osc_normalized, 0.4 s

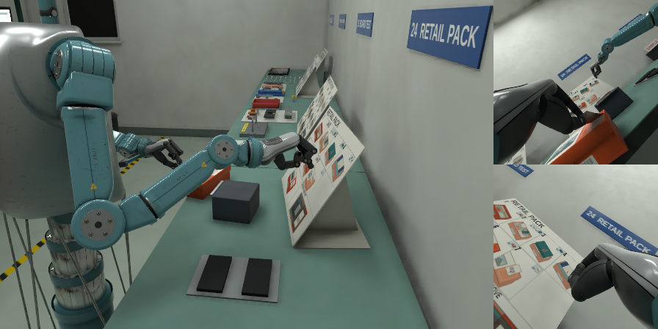R 464 -459 205, 67 -27 -70, 65 -26 72, 0, tips 28 51 83, 17 51 125, 6 44 78. L 358 -1 91, 38 -72 -59, -27 52 -81, 0, tips 15 -36 124, 17 -49 124, 6 -44 66. Base. Camera -151 -1035 537, 56 74 -37, 80 -60 -1

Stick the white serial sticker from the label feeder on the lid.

[-0.033, 0.109, -0.001, -0.070, 0.054, 0.153, 1.00, -0.007, -0.004, -0.009, 0.000, 0.000, 0.000, 0.000, -0.001, -0.007, 0.001, -0.001, 0.038, 0.000, 0.000, 0.000, 1.00, 0.000, 0.000, 0.000, 0.000, 0.000, 0.000, 0.000, 0.000, 0.000, 0.000, 0.000, 0.000]
